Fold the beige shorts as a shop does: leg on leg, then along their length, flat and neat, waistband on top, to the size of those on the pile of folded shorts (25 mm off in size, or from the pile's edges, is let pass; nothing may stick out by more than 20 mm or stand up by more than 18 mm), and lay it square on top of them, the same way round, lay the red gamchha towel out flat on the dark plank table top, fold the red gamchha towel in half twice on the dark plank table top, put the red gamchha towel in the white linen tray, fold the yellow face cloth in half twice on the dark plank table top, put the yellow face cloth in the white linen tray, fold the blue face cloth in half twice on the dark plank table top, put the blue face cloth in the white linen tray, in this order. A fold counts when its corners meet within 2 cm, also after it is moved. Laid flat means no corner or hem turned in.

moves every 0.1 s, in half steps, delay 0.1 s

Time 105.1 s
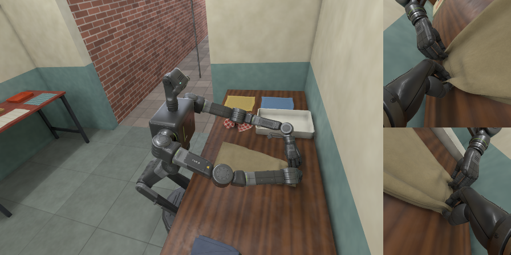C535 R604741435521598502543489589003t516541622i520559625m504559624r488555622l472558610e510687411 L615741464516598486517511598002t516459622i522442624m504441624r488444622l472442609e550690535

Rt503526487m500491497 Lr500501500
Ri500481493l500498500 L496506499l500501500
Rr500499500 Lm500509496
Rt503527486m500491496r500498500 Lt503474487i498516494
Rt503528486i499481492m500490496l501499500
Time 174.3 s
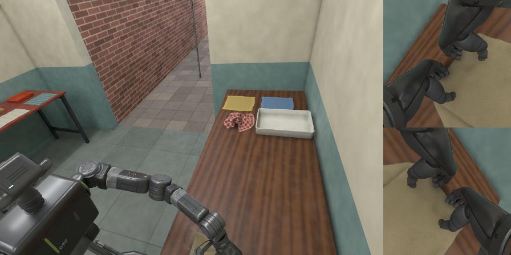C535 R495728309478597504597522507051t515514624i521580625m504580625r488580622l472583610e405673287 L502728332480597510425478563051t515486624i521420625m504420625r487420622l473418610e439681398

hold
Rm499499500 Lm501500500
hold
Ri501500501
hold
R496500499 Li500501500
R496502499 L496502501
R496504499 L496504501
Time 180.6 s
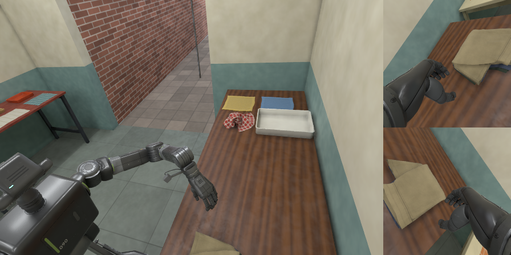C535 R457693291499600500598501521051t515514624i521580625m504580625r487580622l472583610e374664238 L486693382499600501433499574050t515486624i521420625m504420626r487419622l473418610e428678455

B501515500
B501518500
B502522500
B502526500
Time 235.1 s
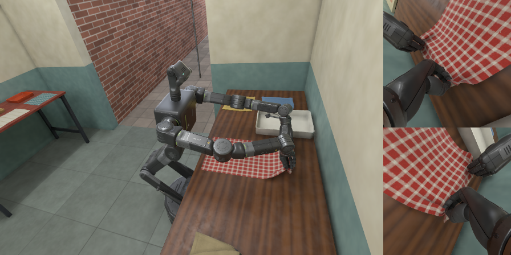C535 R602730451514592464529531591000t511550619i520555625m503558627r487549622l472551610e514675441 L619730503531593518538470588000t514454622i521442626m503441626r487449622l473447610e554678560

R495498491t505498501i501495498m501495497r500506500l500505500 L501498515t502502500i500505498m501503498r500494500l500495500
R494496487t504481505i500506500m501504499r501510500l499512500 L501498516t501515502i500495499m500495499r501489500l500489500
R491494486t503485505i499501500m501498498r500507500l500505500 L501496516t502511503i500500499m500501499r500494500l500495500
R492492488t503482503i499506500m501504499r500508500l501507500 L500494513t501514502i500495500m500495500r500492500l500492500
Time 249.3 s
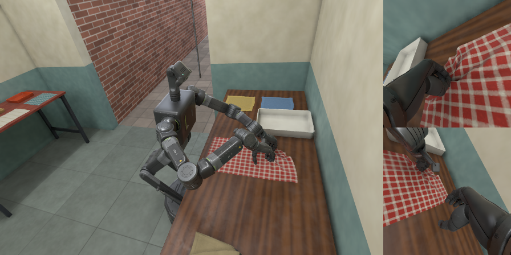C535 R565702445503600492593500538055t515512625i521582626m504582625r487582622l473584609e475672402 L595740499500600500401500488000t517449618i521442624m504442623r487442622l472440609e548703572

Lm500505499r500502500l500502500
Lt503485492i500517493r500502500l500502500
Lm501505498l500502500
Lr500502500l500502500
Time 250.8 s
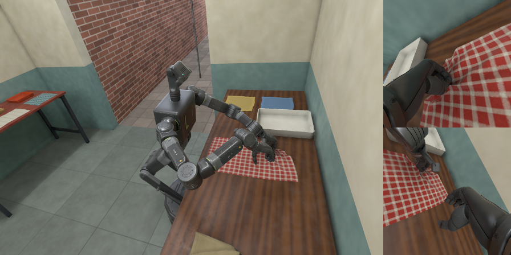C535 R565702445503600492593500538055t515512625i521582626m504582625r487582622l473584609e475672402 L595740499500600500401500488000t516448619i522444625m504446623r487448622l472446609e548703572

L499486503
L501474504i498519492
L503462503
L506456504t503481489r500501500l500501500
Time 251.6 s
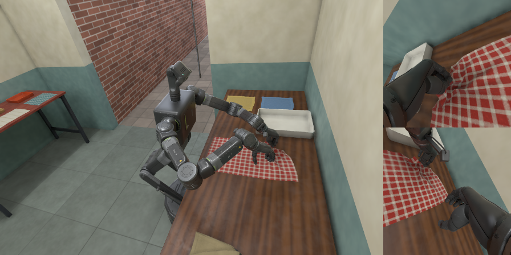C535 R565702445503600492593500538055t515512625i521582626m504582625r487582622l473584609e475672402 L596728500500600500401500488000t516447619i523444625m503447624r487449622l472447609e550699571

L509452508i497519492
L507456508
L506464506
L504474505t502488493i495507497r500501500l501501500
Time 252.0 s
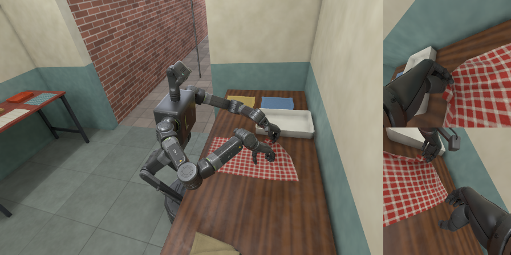C535 R565702445503600492593500538055t515512625i521582626m504582625r487582622l473584609e475672402 L598719501500600500401500488000t516439615i524456621m504450622r487449622l472447609e552694571

L501486504t503491495
Li496506497l500501500
Li497509495m501504499
Li498510495r500499500l500499500
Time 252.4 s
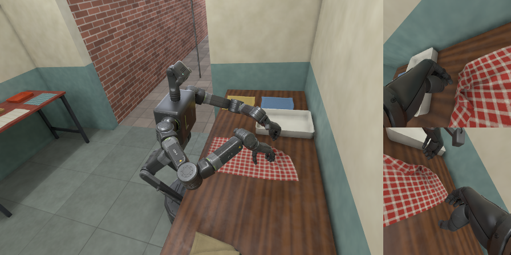C535 R565702445503600492593500538055t515512625i521582626m504582625r487582622l473584609e475672402 L599717501500600500401500488000t514438615i521453623m504449623r487450622l472449609e552692571

Li498510495m501505498
B496500500
Lt501498499i497502498m500503498 B484500501
Lt500505504i497498500m500501500 B468500502
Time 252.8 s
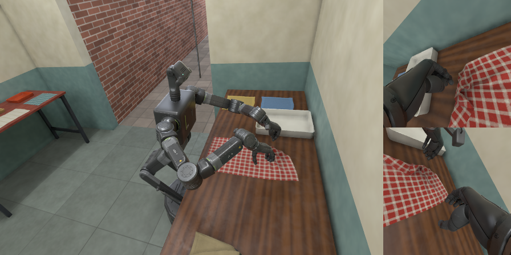C535 R564703445503600492593500538055t515512625i521582626m504582625r487582622l473584609e474672402 L598718501499600500401499488000t516437615i524456621m504450623r487449622l473448609e552692571

Lt499512507i498495501m500498501 B454499503
Lt499518509i500494501m500496501 B447499503
Lt499518509m500497501 B447499503
Li501495501 B453499503
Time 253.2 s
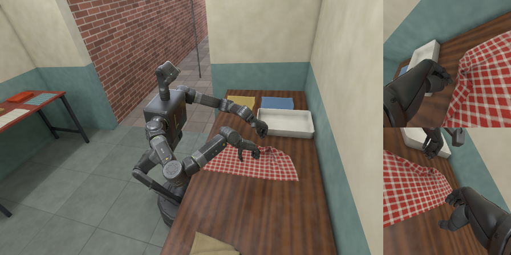C535 R545701452504600492592500538055t515512625i521582626m504582625r487582622l473584609e458672407 L578716509500600500401500487000t514439617i522451622m504448624r487449622l473447609e535692578

Lt498519508i501496500 B466499502
Lt498519507 B484500501
Lt497518507i501497501m500498501
Li502496502
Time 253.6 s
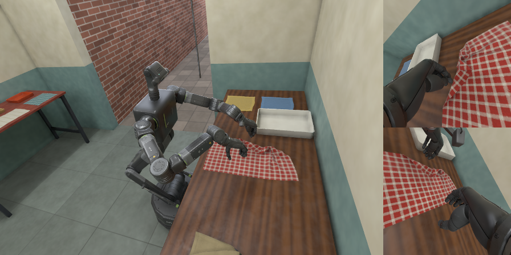C535 R533701456504600492592499539055t515512625i521582626m504582625r487582622l473584609e445672412 L566716513500600500401500486000t515439618i523450621m504448624r487449622l473447609e520692582

Lt496518506
Lt496516505i502499502m500499501
hold
hold
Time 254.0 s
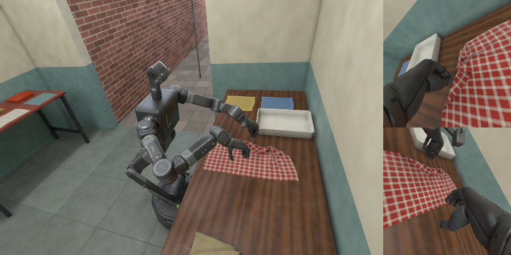C535 R535702456503600492592500539055t515512625i521582626m504582625r487582622l473584609e446672412 L569717513499600500401499486000t515441619i525450623m504449624r487449622l473447609e521692582

Lt495514505i501498501m499498501
hold
Lt495513504i501498501
hold
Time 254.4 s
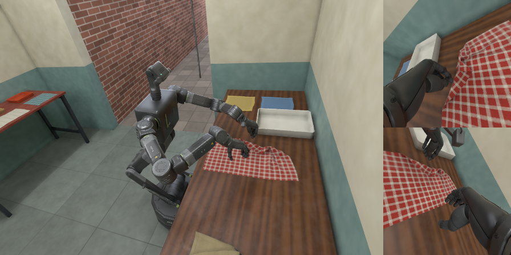C535 R535702456503600492592500539055t515512625i521582626m504582625r487582622l473584609e446672412 L568717513499600500401499486000t514443620i525450623m503451624r487449622l473447609e521692582

Rm500499500l500499500 Li502499501
R492498507500504500500 L489498512500506500500t495513504i501498501m499496502r500499500l500499500
R486502515500510500500t500501500i500499500r500499500 L478498522502512499500t495515504i501496501r500498500l500498500
R476506524499518498500t501504500i500498500l500499500 L462500538503522497500t495521505i501491501m500490502r500493500l500495500
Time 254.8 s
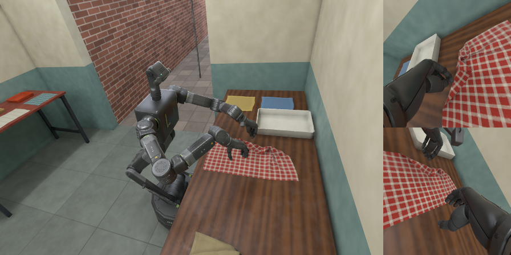C535 R534702456503600493593500537054t515512625i521582626m504581625r487582622l473583609e445672412 L567717514500600500401500489000t514446620i526449624m503451624r487449622l473447609e521693583

R468510531499524498500t500501500i500499500 L448500548503530497500t495519504i501491501m500494502r500497500l500495500
R461514536499526498500t500503500i500498500m500498500r500498500l500499500 L440502555504534499500t496516503i499494501m500492502r500494500l500494500
R461518536500526500500t500501500m500499500 L439502553504536499500t500506500i499496500m500497500r500497500l500497500
R462522533500524500500t500502500l500498500 L443506550504532499500t501505500i497497500m501494500r500493500l500494500
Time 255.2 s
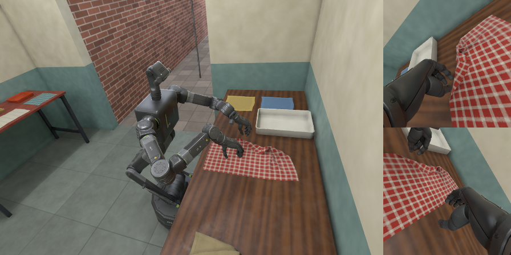C535 R528705462503600492597499522050t515515625i521580626m504580625r487580622l473582609e444673411 L557718523502600502400502509009t510466625i526440625m503442626r487443622l473441609e520696596

R462524533500524500500t500501500i500499500m500499500r500498500l500499500 L444508547504530499500t502503500i499498500m501497500r500497500l500496500e486506574
R462524531499522498500t500503500i500498500l500498500 L447508544504528499500t502504500i498497500m501495500r500495500l500494500
R461526529499520498500t500501500l499500500 L447508544504526499500t502501500m500498500r500498500l500498500
R461530529500518500500m500498500l500499500 L448510540504524499500t502504500i499495501m500495500r500494500l500495500
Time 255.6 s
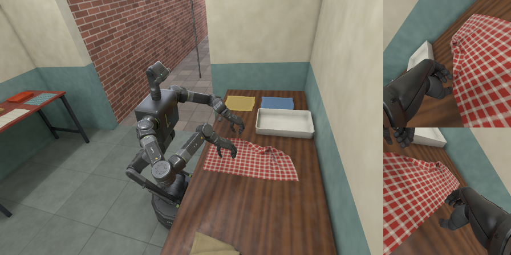C535 R521710468503600491600498507047t515517625i521578626m504579625r487578622l473581609e444675412 L547719532504600504404503529018t512470625i524437625m504437626r487437622l472434609e517698610

R462530527500516500500m500499500r500499499 L449512537502522499500t501502500i498497501m500497500r500497500l500498500
R462534525500514500500m500498500l500499500 L450514535502520499500t501505500i498495500m500495500r500495500l500495500
R461534523500512500500r500499500l500499500e501514504 L452514532502516499500t501502500i499498500m500498500r500498500l500499500
R461536523500510500500 L452516528502514499500t501505500i499496500m500496500r500496500l500495500
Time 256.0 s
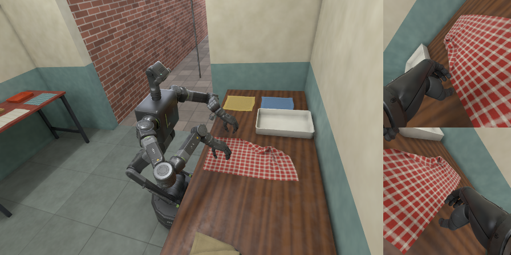C535 R514717473502600491600497496045t515517625i521577626m504577625r487577621l472580609e444679413 L537722539506600505410503543027t514474625i522432625m504432626r487432622l472430609e513699621

R462536519500508500500i500499500l500499500 L454516525502512499500t501500500i499499500m500499500r500499500l500499500
R461538517500506500500 L453518524t501505500i499496500m500495500r500495500l500495500
R461538515 L454518521500506500500t501506500i500494500m500494500r500494500l500493500
R459540515498502501500 L456524519
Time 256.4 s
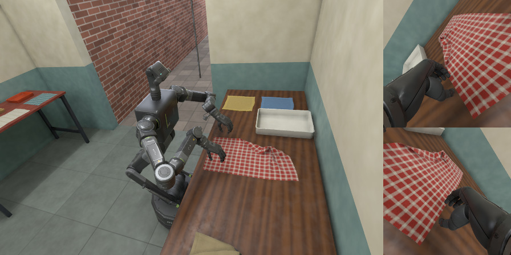C535 R506724477502600491600497491045t515517625i521576626m504577625r487577622l472579609e444683413 L528726544507600506413503549034t515478625i521428626m504428626r487428622l472426610e508701628

R461540515 L456532514
R463546514t500501500 L460542513t500502500e480514517
R464552512 L466550511e478516517
R471548509 L475550508e477516514
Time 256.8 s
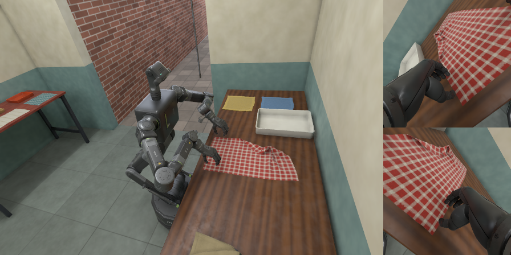C535 R499733479502600490599497490044t515517625i521576626m504577625r487577622l472579609e442688414 L520733547507600506413503550043t515482625i521424626m504424626r487424622l472421610e504703633

R483538506 L483540506
R492522502 L492524502
hold
R500502500
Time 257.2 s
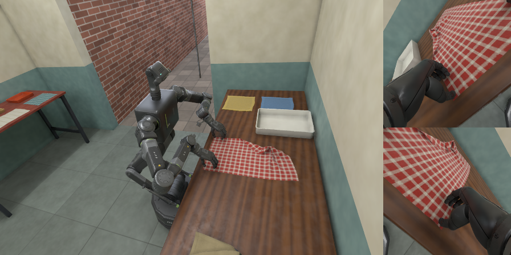C535 R496740480502600490599497490044t515518625i521576626m504577625r487577622l472579609e439692414 L517740548507600505413503550043t515483625i521424626m504424626r487424622l472421610e500706635

R500500500
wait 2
R500500500 L500502500
R500504500 L500504500
R498506501 L500506500
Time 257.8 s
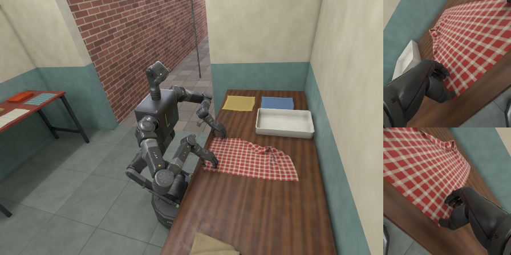C535 R496740480502600490599497490044t515518625i521576626m504577625r487577622l472579609e439693414 L517740547507600505413503550043t515483625i521424626m504424626r487424622l472421610e500706635

R498504501 L500504500
hold
hold
Rt500499500
hold
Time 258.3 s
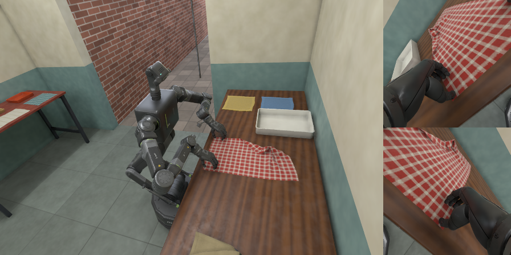C535 R496741480501600490599498490044t515518625i521576626m504577625r487577622l472579609e439693414 L517741547507600506413503550043t515483625i521424626m504424626r487424622l472421610e500706635

R502500499 L500502500
hold
Rt500499499
Rt500500499
hold
L501502502t500499500
R500500500
R500502500 L501504502t500499499
R500504500 L500506500
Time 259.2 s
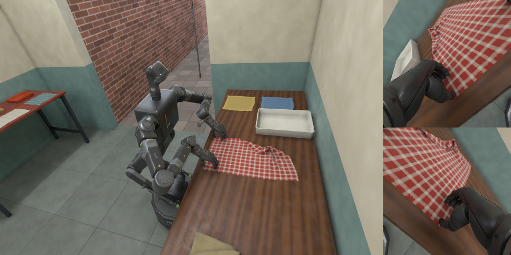C535 R496741480502600491599498490045t515517624i521576626m504577625r487577622l472579609e439693414 L517741547507600506413503550043t515483625i521424626m504424626r487424622l472421610e500706635

R500506500t500501501
Lt499499500
L501506502
hold
L503508501
Lt500500501
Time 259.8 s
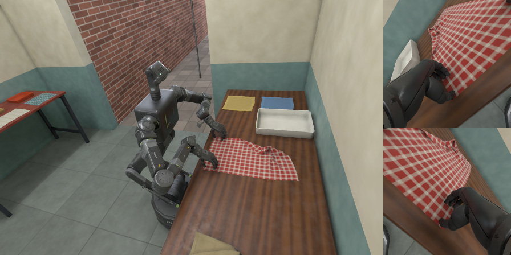C535 R496741481501600491599498490044t514518624i521576626m504577625r487577622l472579609e439693415 L517742547507600505413503550043t515483624i521424626m504424626r487424622l472421610e500706635

L503506501
hold
Rt501500501
hold
Rt502500500
hold
Rt502501500i500499500m500499500r500499500l500499500 Lt500499501i500501500m500501500
R499508498500500500500 L501506502503500501500l500501500
R499506498501502502500i500498500m500499500r500499500 L501508502503500503500t500498500i500502500m500502500r500502500l500500499
R499506498501502504500t501505499i500496499r500494500l500494500 L501508502503500503500l500502500
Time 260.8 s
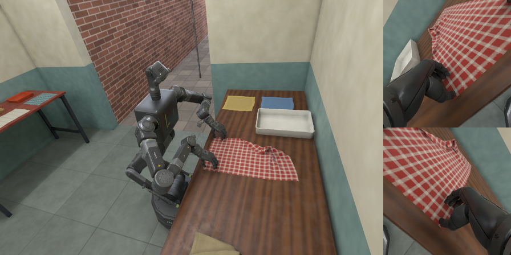C535 R496741480501600491599498490043t515518625i521576626m504576625r488576622l472578609e439693414 L517741547506600506413502550042t515482625i521424626m504425626r487424622l472421610e500706635

R500506500501500504500t501512498i500493499m500497499r500493500l500493500 L501506502503498503500t500498500i500502500m500502500l500501500
R498506501t501518496i500490498m500495499 L499506503503498503500t500496499i500503499m500501499r500506500l500506500
R496506499499500503500t501517496i500490498m500494499 Lt501491498i500505499m500503499r500506500l500507500
R494506500i500492498m500495499r500497500l500497500 L497506505t501486497i500508499m500504499r500505500l500506500
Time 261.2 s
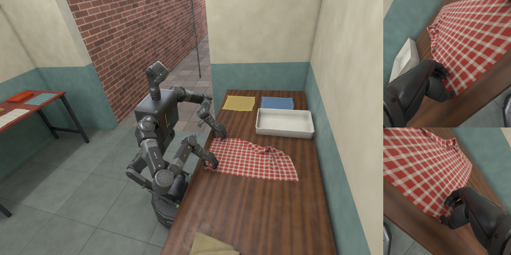C535 R496742480499600492599500490027t516529623i521570625m504573625r488570622l472572609e439693414 L517741547504600508413499549038t515480625i521426625m504427625r487427622l472424609e501707634

R494506500t500502500i500496500m500497500r500496500l500496500 L496506506t501485497i500509499m500504499
Rt499496502i500499501r500496500l500496500 Lt501485496i499510498m500505499r500502500l500502500
R494506500t499494503i500501502r500497500l500497500 L495508504t499509503i500498501m500499501r500498500l500498500
R494508500t500494502r500499500l500499500 L497506503501500502500m500498501
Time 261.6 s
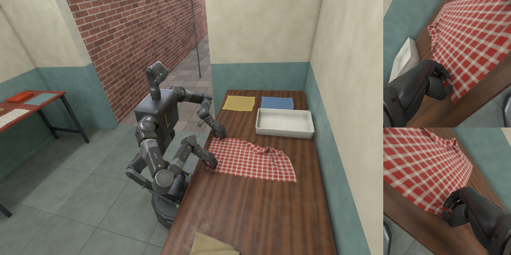C535 R495742480499600491599500490014t516537621i521564624m504568624r488566622l472568609e439693415 L517742548504600508413499549014t516463621i521435624m504432624r487432622l472430609e500707634

Rt500493502i500503501m500501501r500503500l500502500 L495506504i500494502
R494510500t500492502i500505501r500505500l500505500 L497508503i500494502
Rt499493501m500501501r500505500l500505500 Lt500505500i500494502
Rt500492501i501505501 Lt500505500i501494502
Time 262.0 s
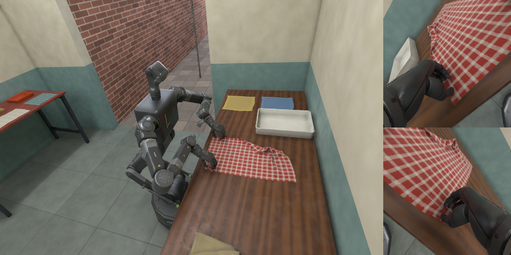C535 R495742481500600491599499490022t515530624i520565625m504569625r488567622l472569609e438693414 L516742548504600507413500549026t515473624i521433625m504430625r487430622l472428609e500707635

Rt500492501i501505501 Lt500505500i501493501
Rt500493501i501505501 Li501493501
Rt500493501i501506501
R500510500501500502500 Lt500501500i501493502
